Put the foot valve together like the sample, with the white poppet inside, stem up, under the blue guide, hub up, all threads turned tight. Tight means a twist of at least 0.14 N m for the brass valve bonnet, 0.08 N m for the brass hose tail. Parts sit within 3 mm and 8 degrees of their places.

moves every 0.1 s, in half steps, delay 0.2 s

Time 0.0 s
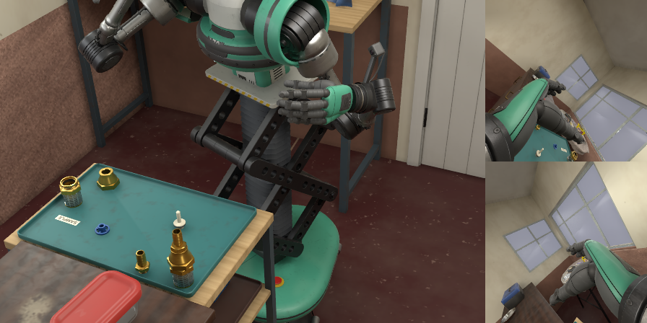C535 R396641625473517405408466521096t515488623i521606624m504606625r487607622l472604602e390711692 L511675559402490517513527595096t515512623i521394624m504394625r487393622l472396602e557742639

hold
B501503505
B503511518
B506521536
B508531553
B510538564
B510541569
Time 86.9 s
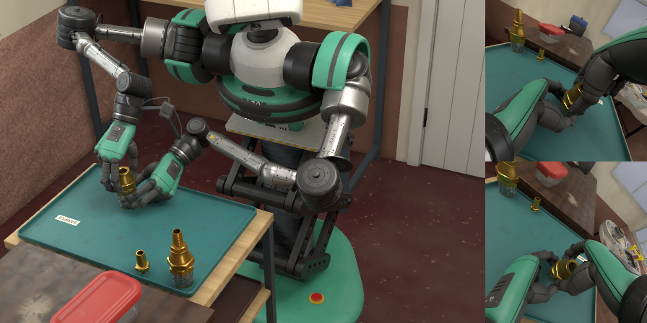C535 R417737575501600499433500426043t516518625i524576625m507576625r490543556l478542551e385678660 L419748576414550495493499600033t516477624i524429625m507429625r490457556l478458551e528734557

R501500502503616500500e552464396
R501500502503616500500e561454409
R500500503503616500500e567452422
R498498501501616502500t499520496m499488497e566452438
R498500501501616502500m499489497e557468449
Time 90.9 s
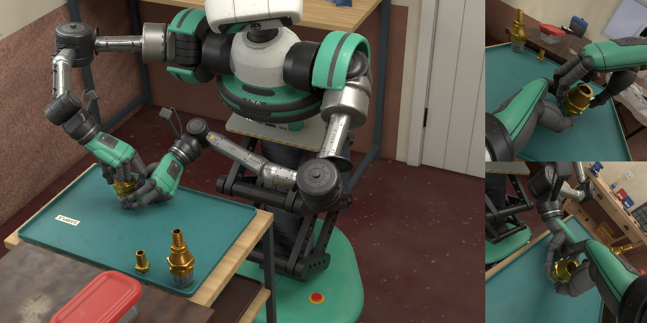C535 R418737575500600500599500489046t516516625i524576625m506577626r490540566l479539559e383690655 L419748575414550494493499600033t516477624i524429625m506429625r490457556l478458551e528734557

Rt500514497i499492498m500489498r500500498l500501498
R500500500501520502500t501524495i499488498m500485497r500500497l501500497 Lt499481495m500507499
R500500500500552503500t501525494i499487497r500500497l501500497
R498500501498584501500t502526494i498486497m499487497r500500497l501501498
R500500503498604501500t502526494i498486497r500500497l501500498e490498590
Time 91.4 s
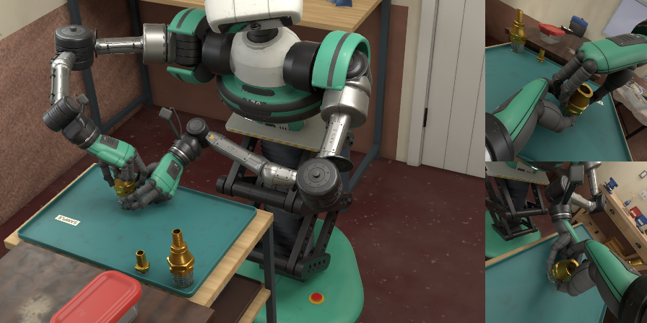C535 R418737575500600500598500481043t515517624i524574625m507576625r490540563l479539557e382690657 L419748575414550494493499600033t516477624i524429625m506429625r490457556l478458551e528734557

R500498503498610501500r500500497l500500498
R498500501500608500500r500500497l500500498
R498500501500604500500t503524495i499487498m500487497r500501497l500500498e502494549
R500498503498600501500 Lt499482495i499508498m500506498
R501498504500598503500t502522495m500488497r500501498l500501498
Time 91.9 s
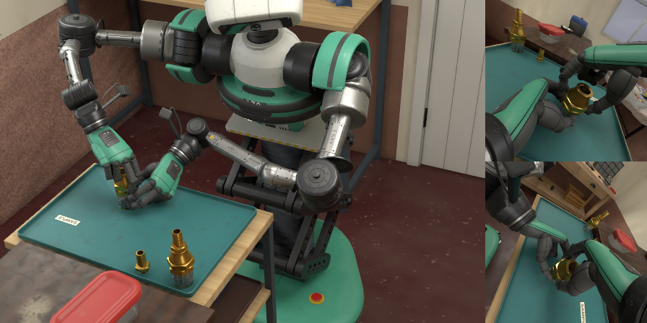C535 R418737575500600500553500415042t515518624i524574625m506576625r490540559l479540554e381690676 L419748576414550495493499600033t515477624i524429625m506429625r490457556l478458551e528734557

R501500502501602502500t501521495i499487497e502478483
R500500500501606502500t501519496i499488498r499501499
R500500500501610502500m499489497l500501499 Lt500479494m500506498
R500500503501614502500r500501499e516448408
R500500503502618503500t502518496r500502499
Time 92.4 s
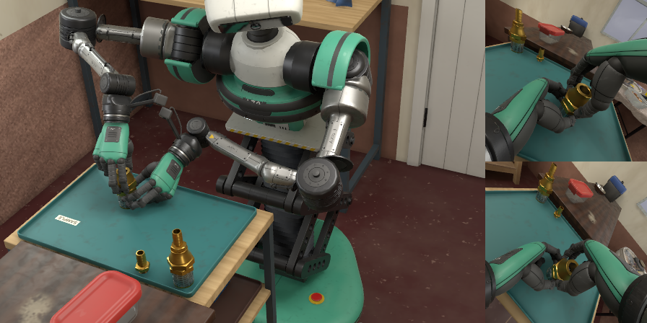C535 R418737575501600499458500409043t515518624i524575626m506576625r490541557l478541551e382684670 L419748576414550495493499600033t515477624i524429624m506429625r490457556l478458551e528734557

R498500501504618502500 Lt501479494i499509498m500507498
R498500501504618502500e541470384 Lt501478494m500508498
R500500503503618500500t500520496e552464396 Lt502478494
R500502503502618503500t499522495i498487497m500489497e561452409
R500502503502618503500e568446424 Lt502479494
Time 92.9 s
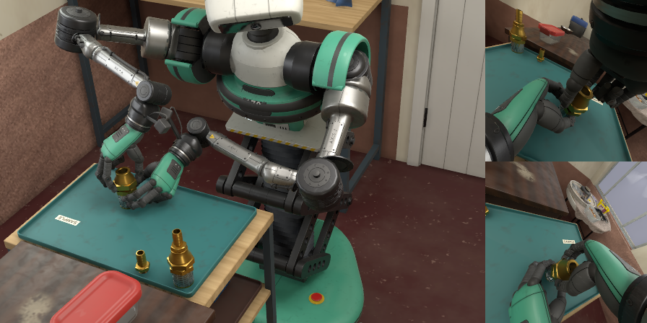C535 R417737575501600499402501479043t517517624i524575626m506576625r490543556l478542551e391674643 L419748576414550494493499600033t514477624i524429624m506428625r490457556l478458551e528734557

R500500503501616502500e564454439
R498500501500616500500t500521496i499489498e554470452
R498500501500602500500t500510499i499495499m500496499e551472461
R500500503503582500500t501500500i500501500m500501500e577442469
R498500504501564502500t501499500e595428476
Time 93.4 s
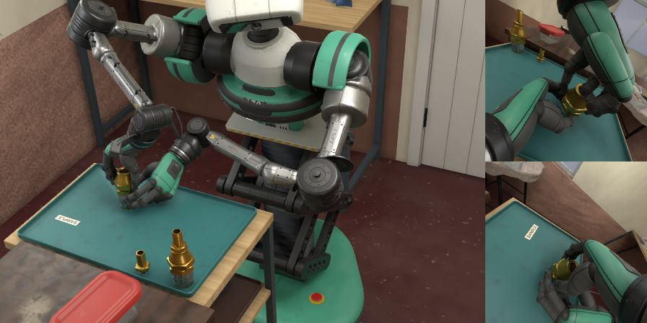C535 R418738575500600499432501573043t516517624i524574625m507575625r490543556l478542551e406663628 L419748576414550494493499600033t515477624i524429624m506428625r490457556l478458551e529734557

R498498501500538500500t500499500i500502500m500502500e568452487
Rt500499500i500503500m500503500
R498500501t501498500i500504500m500504500
R498498501500500500500
Rm500501500
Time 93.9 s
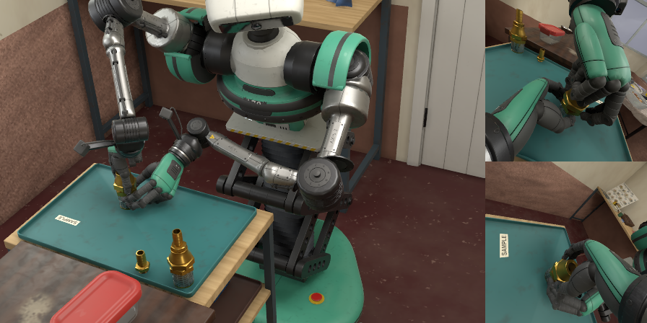C535 R418738575500600500463500593050t516513624i524577625m507578625r490543556l478542551e419654625 L419748575414550494493499600033t515476624i524429624m506429625r490457556l478458551e528734557

hold
R500500500500492500500t500497500i500504500m500503500r500499502l500499501
R500502500500462500500t499496500i500506500m500505500r500497503l501497503e481504512
R501500502502430499500r500499505l501498505
R502500503502404499500t498497500r500499503e458504534
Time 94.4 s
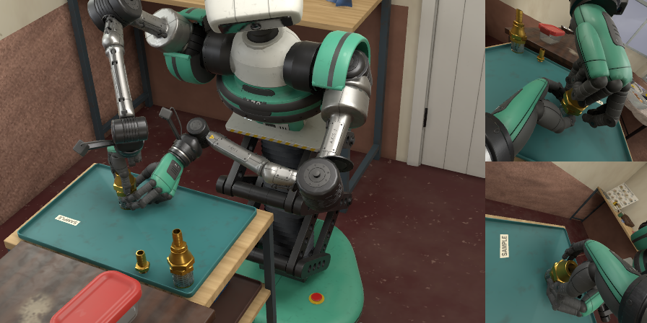C535 R417738575500600500459500591056t517511624i524581625m507582625r490542557l478541551e417654626 L419748575414550494493499600033t515476624i524429624m506429625r490457556l478458551e529734557

R504500502502390499500r500500502l500500502e439514546
R504502499499382498500t497497499r500500502l500500502e422532556
R502500499499382498500t499500500r500500502e422534569
R503500500500382500500t500501500r500500502e420542580
R503498500500382500500r500500502l501500502e420556590
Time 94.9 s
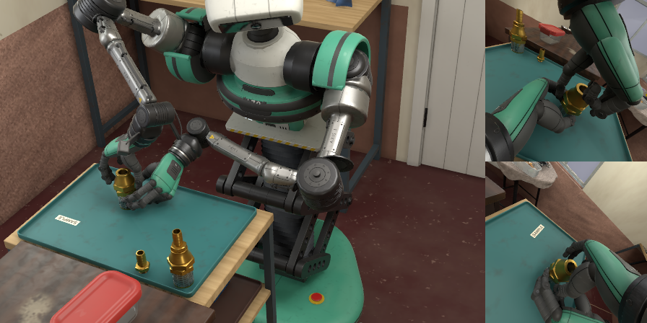C535 R418738575501600500403501525063t515507624i524585625m507585625r490541562l478539557e402659639 L419748575414550494493499600033t516476624i524429624m506428625r490457556l478458551e529734557

R503500500499382498500r500500502
R500500500499382498500t500501500r500500502l500500502e439568611
R500500500499382498500l500500501e448580614
R500500503500384500500r500499501
R498500501500392500500
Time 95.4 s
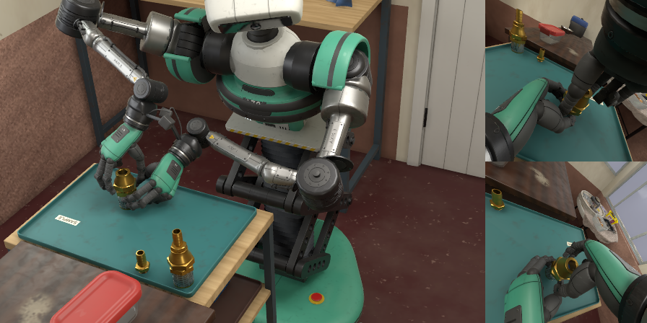C535 R418737575500600500430500429061t516509624i524585625m507585625r490541565l479539559e385675664 L419748575414550494493499600033t515476624i524429624m506428625r490457556l478458551e528734557

R498502501499398498500
R499502498500402497500
R499500498499406496500
R499500498500406497500
R500502500500402497500e493524470 Le498500501
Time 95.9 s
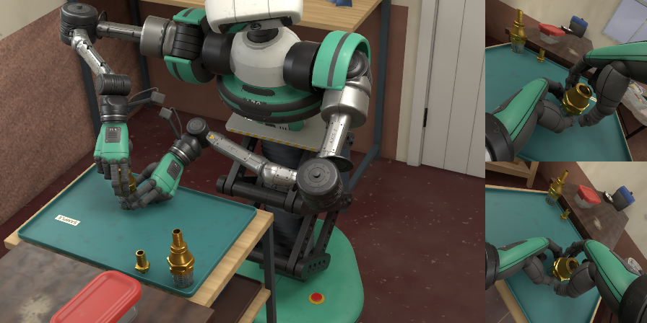C535 R417737575499600501514501401061t515509624i523585625m507585625r490540566l479539559e382686677 L419748575414550494493499600033t516476624i523429624m506429625r490457556l478458551e529734557

R500502497499398498500
R500502500499390498500
R502502499500386500500t500502500i500497500m500498500
R503502500502392499500t500508500i500492500m500494500e510496407
R503502500503408500500t500512500i500488500m501497500
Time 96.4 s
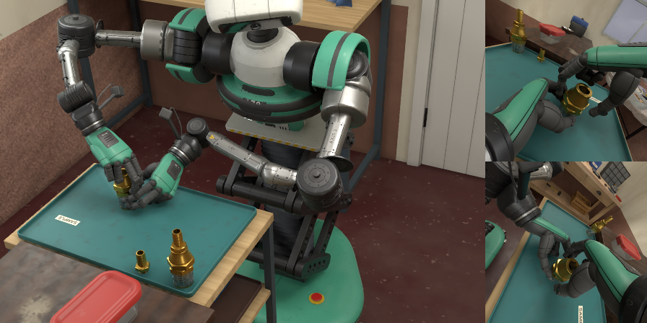C535 R417737575500600499586500449060t515509624i524585625m506583625r490540566l479539559e381690664 L419748575414550494493499600033t516476624i523429624m506428625r490457556l478458551e529735557

R500500500501442502500t500502500i499500500m501500500
R500500500501476502500t501509499i499497500m500494499r500500498l500500499
Rt501518497i499492499m499489498r500500497l501500497
R500500500500504500500t502524494i499488498m499487497r500500497
R500500500500530500500r500500497l501501497
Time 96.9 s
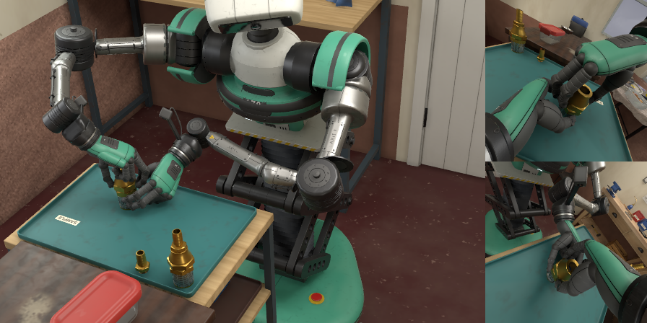C535 R417738575500600500600500501045t515517624i523577625m506577625r490540565l479539559e383690653 L419748575414550494493499600033t515476624i524429624m506428625r490457556l478458551e529734557

R500500500501562502500t501526494i499487498m500486497r500500497
R500500503500592503500t501525494r500500497l500500498e489494581
R500500503498608501500r500500497l500500498
R500500503498612501500l500500498
R498500501500608500500i499488498m499487497r500501498l500501498
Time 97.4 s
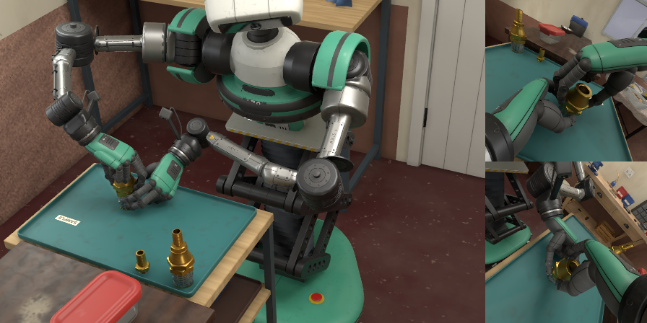C535 R418738575500600500585500447042t514518624i523575625m507576625r490540560l479539554e381689667 L419748575414550495493499600033t515476624i524429624m506429625r490457556l478458551e529734558

R500500500500604500500t503523495r500501498l500501498
R501500502500600503500
R500500503500600503500t503522495i499489498r499501499l500501499e505484506
R500500503501600502500t503521495m499487497
R500500503501604502500r499501499l500501499
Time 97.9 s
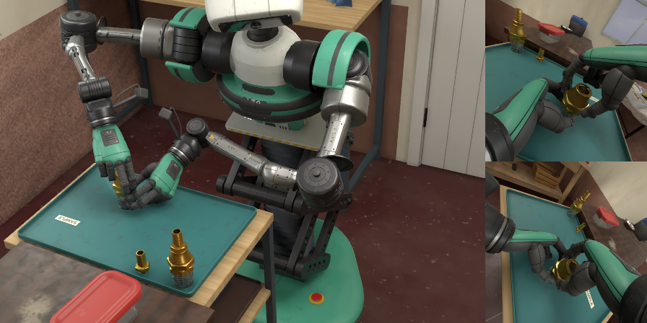C535 R418738575500600500519500402042t514519624i524575625m507577625r491541557l479541552e382689677 L419748576414550495493499600033t516476624i524429624m506429625r490457556l478458551e529734558

R501500502502610503500i499489498r500502499e507454427
R501500502502616503500
R500500503504618502500e527446387
R498500501503620500500
R500500503504620502500e543466385
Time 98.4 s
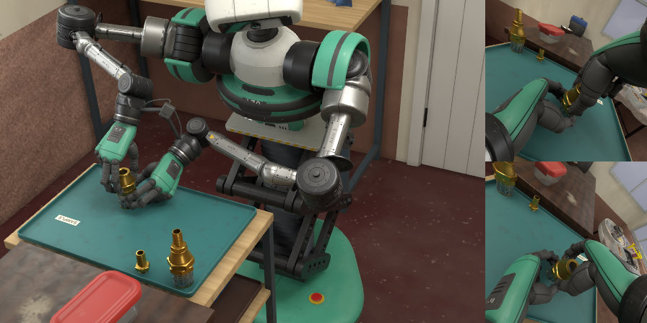C535 R418738575501600499431500428043t516519624i524576625m507577625r490543556l478542551e385679659 L419748576414550495493499600033t516477624i524429624m506429625r490457556l478458551e528734557

R501500502504620502500e551468394
R501500502502618503500e563452410
R500500503501618502500e567448427
R500500503501618502500t499522495e565452441
R498500501501616502500t499518497i499491499m500490498e553474450
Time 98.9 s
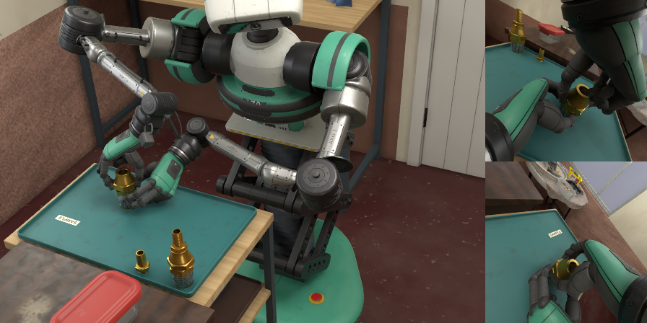C535 R418738575500600499403500523043t517518624i524576625m507576625r490543556l478542551e398668635 L419748576414550495493499600033t515477624i524429624m506429625r490457556l478458551e528735557

R500500503503600500500t500507499i500497500m500497499e560462463
R500502503502582499500t501500500i500501500m500501500e586434471
R498498501500558500500t501500500i500502500m500502500e590432480
R498498501498532501500t501500500i500503500m500502500
R498500501t501499500i500503500m500502500
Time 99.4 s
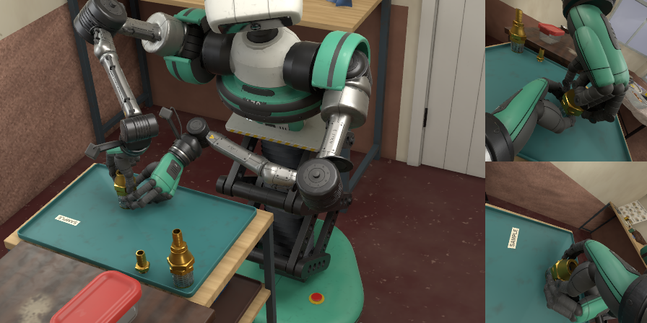C535 R418738575500600500456500590046t516515624i524576625m507577626r490543556l478542551e417655625 L419748576414550495493499600033t515477624i524429624m506429625r490457556l478458551e529734557

Rt502498500i500504500m500503500
Ri500502500
R501500502500484500500t502495500i500504500m500504500r500499502l500499501
R500500500500454500500t501494500i500505500m499505500r500497503l501497503e488496514
R500500500502422499500t500494500r500499505l500499504e474498525
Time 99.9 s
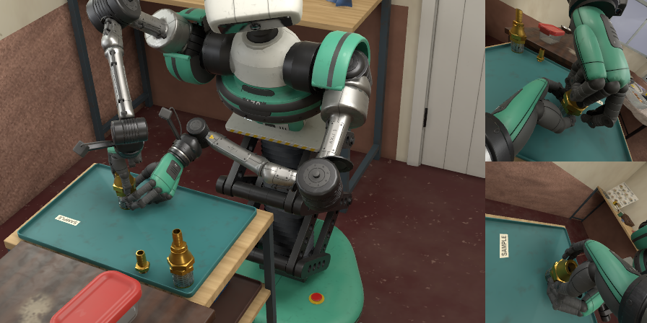C535 R418738575500600500463500593052t516513624i524580625m507580626r490543556l478542551e418654625 L419748576414550494493499600033t516477624i524429624m506429625r490457556l478458551e528734557

R503500500502400499500t497494500r500499503l500499503e452508536
R506502501502388499500r500500502l501500505e435518549
R506502501502382499500t495495500r500500502e422532559
R503500500499382498500t498500500r500500502l501500504e418546567
R503500500499384498500t500502500r500500502l500500502e421544582
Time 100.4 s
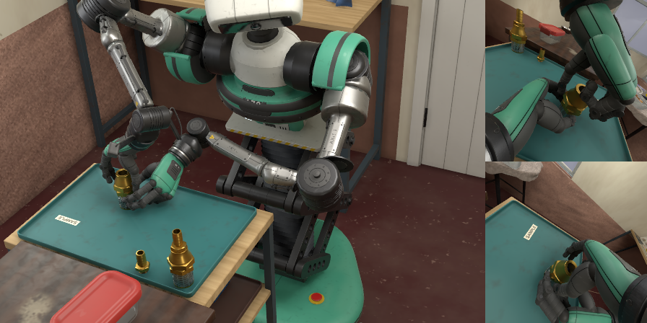C535 R418738575500600500408500540064t516506624i524585625m506585625r490541561l479539557e405657635 L419748575414550494493499600033t516477624i524429624m506429625r490457556l478458551e528735557

R503500500499384498500t501503500r500500502e424554592
R503500500500384500500r500500502
R501498502499390498500t500504500i500495500m500495500r500499502e442566606
R501500502499402498500t500509500i500489500m500489500
R498500501500428500500t498512500i500488500m500488500
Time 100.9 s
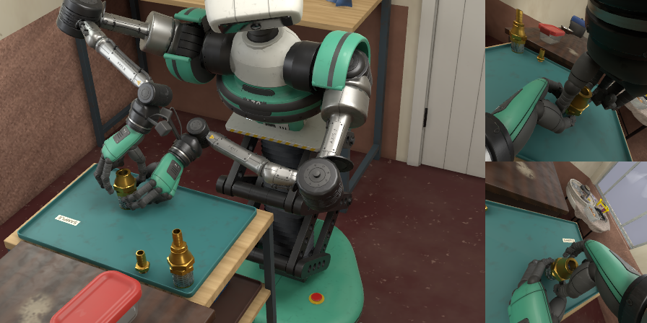C535 R418738575500600500418500442061t516508624i524585625m506585625r490541565l479539559e387671659 L419748575414550494493499600033t515477624i524429624m506429625r490457556l478458551e529734557

R500502500500462500500t499501500i500501500m500500499
R501502502499488498500t500505499i499500499m500499498r500501499l500500499
Rt501515498i499494499m500494498r500500497l500500497
R500500500500512500500t501521495i499489498m500489497r500500497l501500497
R500500500500538500500t501518496r500500497
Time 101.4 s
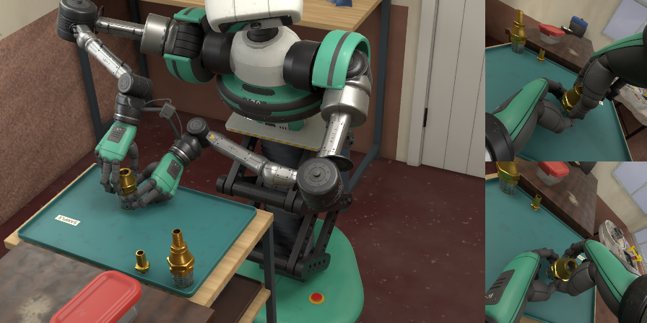C535 R417738575500600500449499414046t515518624i523579625m506579625r490540565l478539559e384678668 L419748575414550494493499600033t515477624i524429624m506429625r490457556l478458551e529734557

R502500499500562500500t502523495i499484498m500485497r500500497l501501498
R502500499500580500500i499485498r500500497l500500498
R500500500500590500500t502523494r500500497l500500498e534464412
R500500500501594502500t502524494r500501497l500500498
R500500500501590502500e544466419
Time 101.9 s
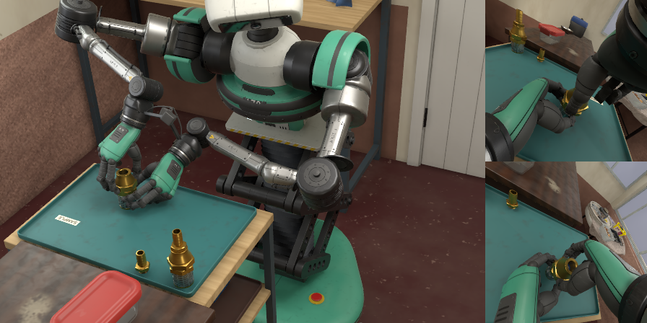C535 R418738575500600499417500445043t515519624i524576625m506577625r490540560l479540555e388672654 L419748576414550494493499600033t515477624i524429624m506429625r490457556l478458551e529734557

R500500500501580502500i499487498r500501498l500501498
R498500501500574500500
R498500501500576500500e527502450
R497500500501578502500t503523495i498489498m499488497r499501499l500501499e531494454
R498500501501576502500e537486457
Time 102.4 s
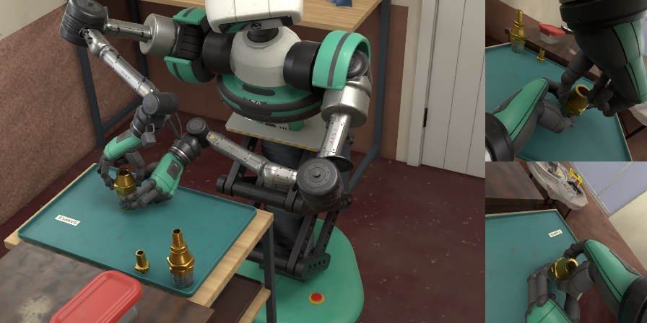C535 R418738575501600499401501515042t515519624i524576625m507576625r491541557l478541552e397668637 L419748576414550494493499600033t515477624i524429624m506429625r490457556l478458551e528734557

R498500501501568502500t504522495m499489497r499501499e536480468
R498500501500556503500i499490498r500501499
R498500501501540502500t506522495
R498500501500522500500i499491498r500501500 Lt503479495
Rt508522496
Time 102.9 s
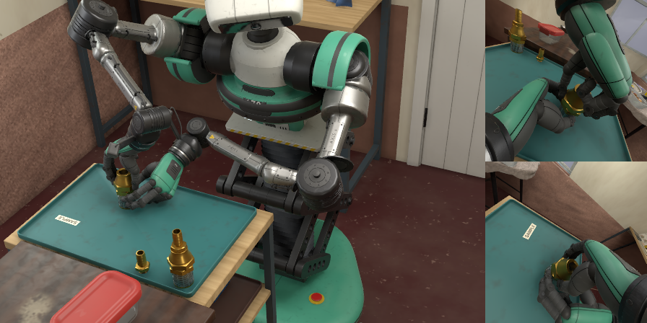C535 R418738575500600500426500567043t512518624i524575625m506577626r490542556l478542551e404666629 L419748576414550495494499600033t515476624i524429624m507429625r490457556l478458551e529734557

hold
hold
Rt509522495
hold
Rt509523495
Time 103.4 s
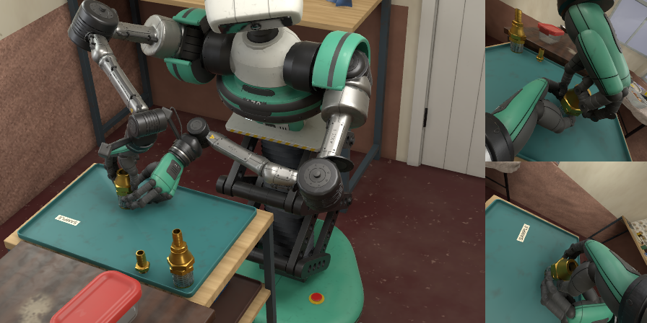C535 R418738575500600499430501571043t513518624i524575625m506577626r490543556l478542551e404666629 L419748576414550495494499600033t515477624i524429625m507429625r490457556l478458551e529734557

Rt509524494i498491498m499488496
R497500500501498502500t505513498i499495499m499493498
R497500500501496502500t500501500i500499500m500499500
R498500501500494500500t500499500i500501500m500501500
R498500501500494500500t500499500i500502500m500502500
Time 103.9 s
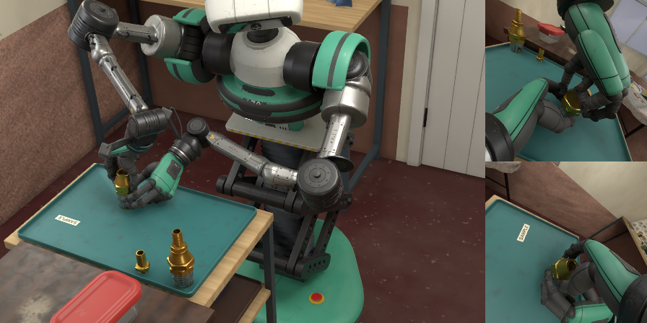C535 R418738575500600500429500570044t513517624i524575625m506577626r490543556l478542551e404666629 L419748576414550495494499600033t516476624i524429625m507429625r490457556l478458551e529734557

R498500501500494500500t501499500i500503500m500502500
Rt500499500i500503500m500503500
R500492500500498500500t501496500i500505500m500505500r500499501l500499501
R500478500500496500500t502493500i500507500m500506500r500500503l500500503e506484505 Lt501480495i499508499m499508498
R502454499500488500500r500499504l501498505e516462515
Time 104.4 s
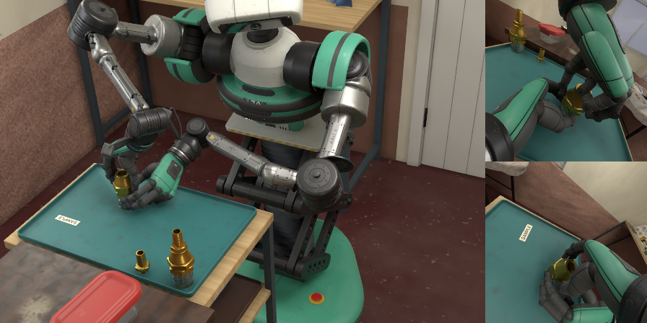C535 R418738575500600500426500567051t513514624i524578625m506580626r490543556l478542551e403665630 L419748575414550494493499600033t516477624i524429625m506429625r490457556l478458551e529734557

R502432496500478500500t501497500r500498507l500499503e520452523
R503430490500464500500t500507500i500495500m500495499r500498507l501498505e514462525
R506448478500448500500t500507500l501499504e504478519 Lt500482495m500507498
R509476466502430499500t500506500i500495500m500495500e500490513 Lt500483496i500509498
R512496453500416500500t501500500i500499500m500500501e494496512
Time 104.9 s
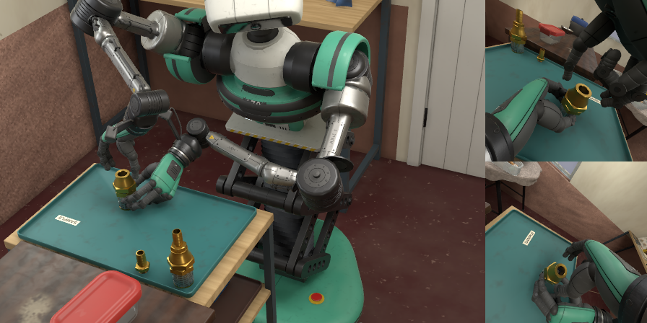C535 R418725574500600500414500551056t515511624i524582625m506582625r490540565l478539558e406657635 L419748575414550494493499600033t516476624i523428625m506429625r490457556l478458551e528735557

R516508448500406500500t501506500i499497500m500497500r500500499e485506514
R516512445500402500500t500501500i500498500m500498500r500500501e479510518
R513512445500400500500t500504500i500497500m500497499r500499500e471516524
R513512445499400498500t500511499i500494500m500494499r500500498l500501498e465524526
R516512445499400498500t499500500i499500500m500499500r500501500l500500501e464530525
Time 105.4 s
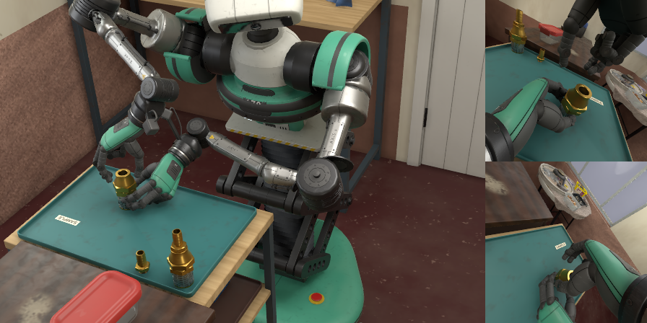C535 R421725560500600501405500468045t515517624i524577625m506578625r490540566l479539559e403658639 L419748575414550494493499600033t516476624i524428625m506428625r490457556l478458551e528734557

R516514445499402498500t500497500i500502500r500500501l500500501e464536522
R516514445499402498500r500500501e464540519
R513512445498402497500e469546508
R513510445498402497500t500499500e474548499
R513512445498404497500e482552483
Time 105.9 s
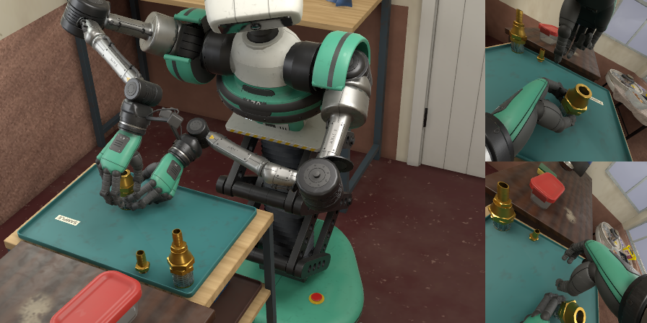C535 R425728547499600501456501410044t515518624i524577625m506576625r490540566l479539560e394667643 L419748575414550494493499600033t516476624i524428625m506428625r490457556l478458551e529734557

R513512445499406498500e489562468
R513510445499406498500e497580450
R515514446500406497500e513586430
R511512444500404497500
R512514446499406498500
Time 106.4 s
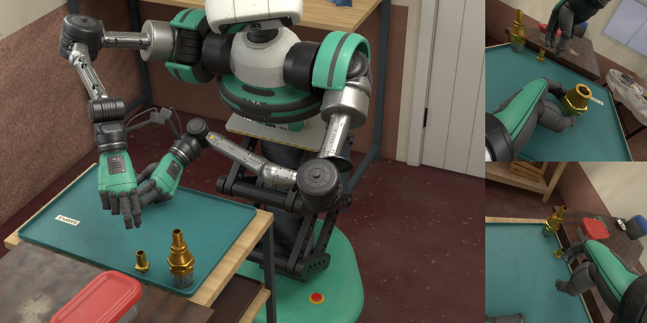C535 R428731531499600501545501411045t515517624i524577625m506577625r490540566l479539560e393684632 L419748575414550494493499600033t516476624i524428625m506428625r490457556l478458551e528734557

R512516453499416498500
R511516464499432498500
R506516478497454500500
R503516490498474501500
hold
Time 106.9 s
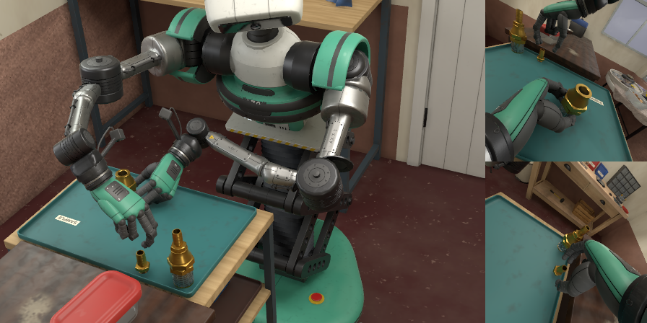C535 R431734521501600500589499455045t515517624i524577625m506577625r490540566l479539560e412695610 L419748575414550494493499600033t516476624i524428625m506428625r490457556l478458551e528734557

hold
hold
Lt500484496i499508498
R500500500500500500500
hold
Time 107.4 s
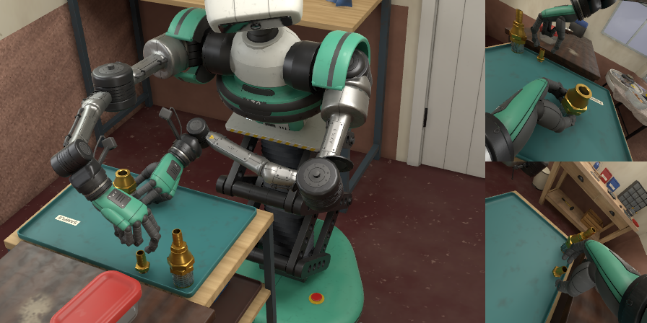C535 R431736521500600500592500461045t515517624i524577625m506577625r490540566l479539560e414695609 L419748575414550494493499600033t516476624i524428625m506428625r490457556l478458551e529734557

Lt500483495
hold
R500500497t500501500 Lt499482495i499509498
R503506490t500505500i500497500m500498500r500500499l500500499 Lt500481495i499510498m500508498
R506516485t500501500i500499500m499500500r499500500l501500500
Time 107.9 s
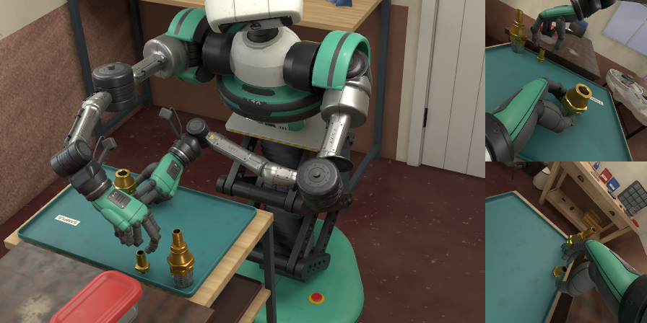C535 R431736520500600500592500461044t515517624i524577625m506577625r490540566l479539560e415695608 L419748575414550494493499600033t516476624i524428625m506428625r490457556l478458551e529734557

R508528484500498500500t500505500i500497500m500497500r500500499l500500499 Lt500480495m500509498
R508536487t500499500i500499500m500499500r500500501l500500501
R505540494
R502540499i500501500l501500500 Lt500481495
R500532500
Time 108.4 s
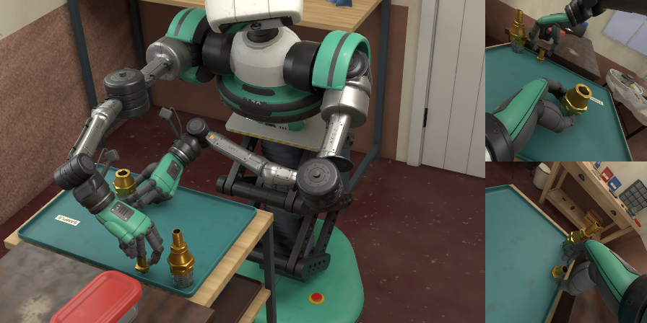C535 R432744517500600500592500462039t515520624i524574625m506574625r490540566l478539560e422699604 L419748575414550494493499600033t516476624i524428625m506428625r490457556l478458551e528734557

R500522500t500503500i500496500m500496500
R500512500t500509500i500490500m500491500 Lt500482495i499509498m500508497
Rt500502500i500499500m500499500
Rt501510498i499496499m500496499r500500498l500500499
R501498502t500502500i500496500m500497500r500500499l500500501
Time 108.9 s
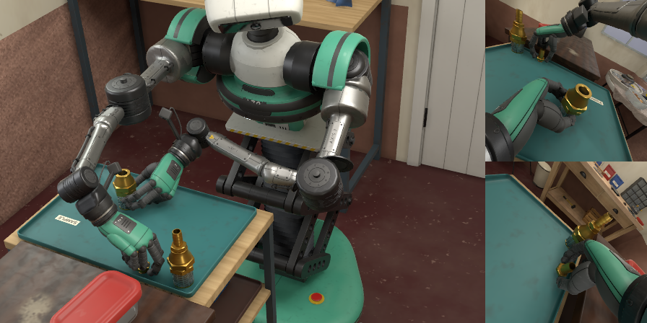C535 R432749517500600500592500462030t515524624i524569625m506570625r490540566l479539559e422701604 L419748575414550494493499600033t516476624i524428625m506428625r490457556l478458551e529734557

Rt500502500i500496500l500500501
Rt499496501i500502500m500496501r500500501
Rt500507499i500497499m500498499r500501500l500500499 Lt500481495i499510498m499509498
Rt501519495i499490498m500493497r500500497l500500497
Rt502525492i498487496m500490495l501500497
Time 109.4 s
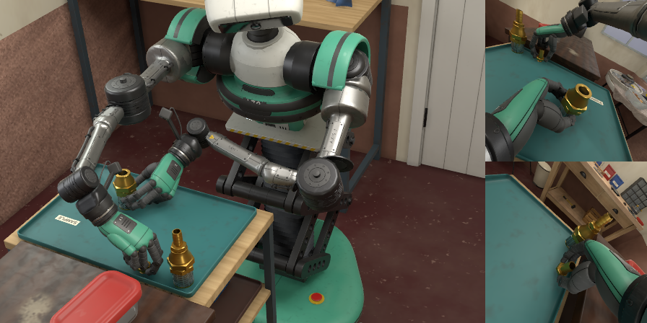C535 R432749517500600500592500462025t515526624i524567625m506564625r490540566l479539560e422701604 L419748575414550494493499600033t516476624i524428625m506428625r490457556l478458551e529734557

Rt502518495i498489497m500492497r500500497l501501497
Ri498488497m499492497r500500497l501501497
hold
Rt502517495i499489497m500493498r500500497l500500498
Rt502516495m500494498l500500498
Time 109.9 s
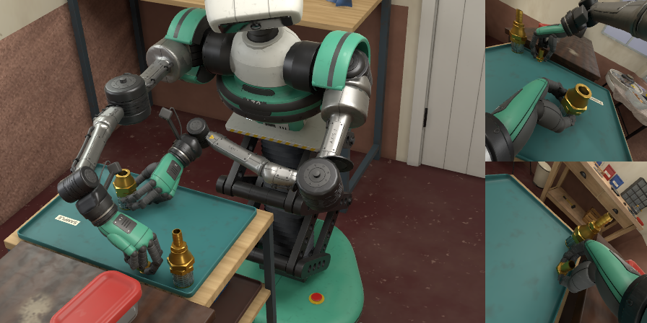C535 R432749517500600500592500462020t515529624i523566625m506563624r490540561l479540555e422701604 L419748575414550494493499600033t516476624i524428625m505428625r490457556l478458551e529734557

R500496500t502514496i499490497m500495498r500501497l500500498
R500482503l500501498
R498466511m500495498r500501498e470480517
R490456533498504501500t502513496l500501499e426474541
R483454558500506500500r499501499l500501499e401474567 Lt499482495m500508498
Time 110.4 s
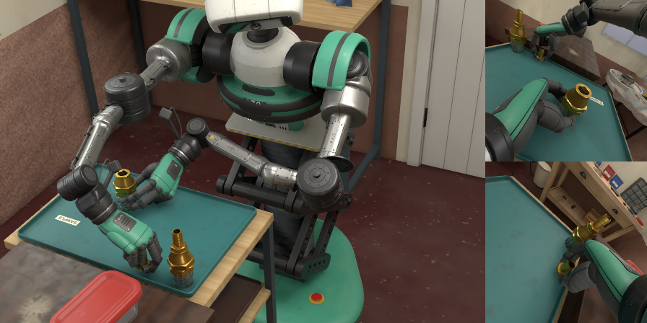C535 R432746518500600500593500462020t515529624i524566625m506563624r490541557l478541552e419700605 L419748575414550494493499600033t516476624i524428625m505428625r490457556l478458551e529734557

R478452584499508498500t503514496e389476589
R476452601500510497500t503516495r500501499e397476603
R473452608502512499500
R473450608502512499500
R472452606502510499500i498489497r500501500
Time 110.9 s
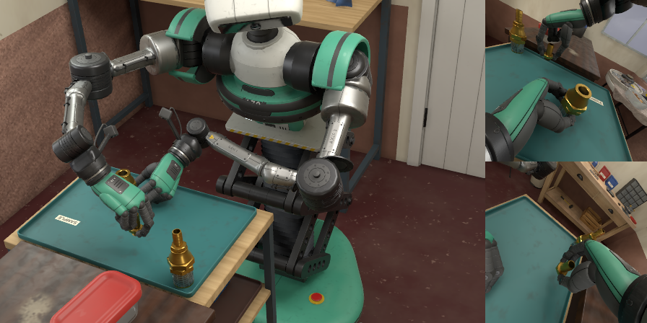C535 R427734538500600499589500455020t515529624i524566625m506563624r490542556l478542551e394693628 L419748575414550494493499600033t515476624i524428625m506428625r490457556l478458551e529734557

R472452606502510499500
R473452603502510499500t502516495e464484602
R475456599502510499500
R478468584502508499500
R484480565502506499500
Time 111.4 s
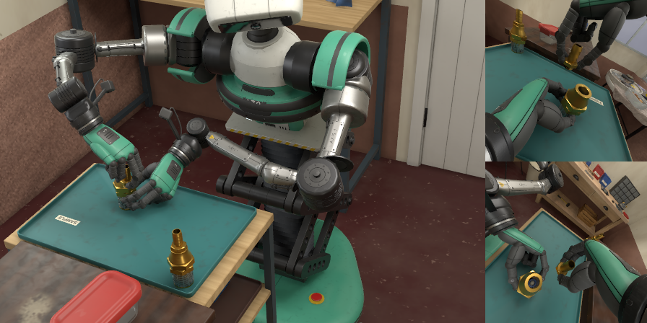C535 R421723565500600499585500447020t515529624i524566625m506563624r490543556l478542551e383690655 L419748575414550494493499600033t515476624i524428625m506428625r490457556l478458551e529734557

R487498540502504499500
R493508520
hold
hold
hold
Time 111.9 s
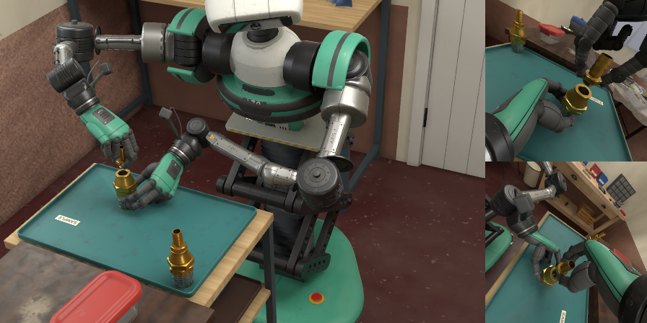C535 R418722574500600499583499444020t515529624i524566625m506563624r490543556l478542551e381691665 L419748575414550494493499600033t515476624i524428625m506428625r490457556l478458551e529734557

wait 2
R497510500
R496520501
R496522501
R497518500
R500514500
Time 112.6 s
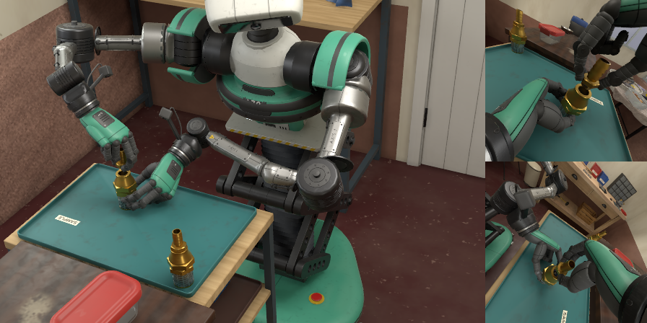C535 R417725574500600500583500445020t515529624i524566625m506563624r490543556l478542551e381692665 L419748575414550494493499600033t515476624i524428625m506428625r490457556l478458551e529734557

R500512500
hold
hold
hold
Ri498488496m500496499
